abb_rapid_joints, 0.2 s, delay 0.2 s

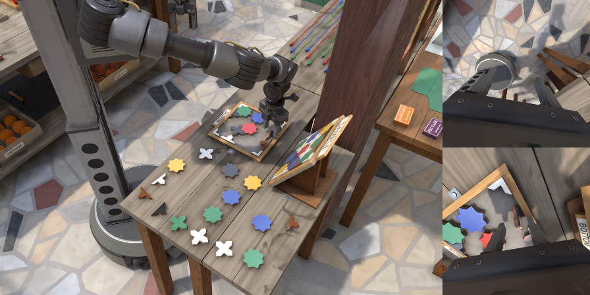R joints 67 12 -106 52 -60 -5 -74, 572 -184 844, 0 0 -100, 44 -90 0, 46. L joints 79 64 -111 131 -68 -23 45, 319 378 984, 0 0 -100, 95 -30 0, 80. Torso joints 914. Base. Camera 192 -1136 1879, 13 65 -75, 98 -19 0
T_ROB_R: MoveAbsJ [67.4,11.9,-106.0,52.3,-60.3,-5.4,-74.4], vmax, fine, tool0;
T_ROB_R: g_MoveTo 45.6;
T_ROB_L: MoveAbsJ [79.1,64.4,-111.2,131.1,-68.5,-23.2,45.4], vmax, fine, tool0;
T_ROB_L: g_MoveTo 79.7;
Set_torso [914.2];
Set_base [0.0,0.0,0.0];

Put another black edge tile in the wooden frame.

T_ROB_R: MoveAbsJ [67.2,11.3,-105.5,54.1,-61.0,-6.9,-72.2], vmax, fine, tool0;
T_ROB_L: MoveAbsJ [79.2,64.3,-111.2,131.2,-68.6,-23.2,45.6], vmax, fine, tool0;
Set_base [-0.1,0.0,0.0];
